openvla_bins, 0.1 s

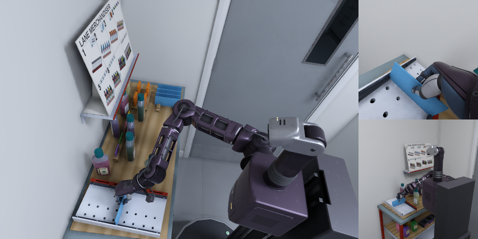R -223 324 869, -24 79 56, -97 -15 -20, 0, tips 13 33 104, 17 44 105, 1 42 105, -10 40 102, -22 39 91. Base. Camera 954, 12 -67 -73

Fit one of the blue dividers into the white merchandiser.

128 126 127 128 128 128 2 128 128 128 128 128 128 128 128 128 128 128 128 128 128 128 128 128 128
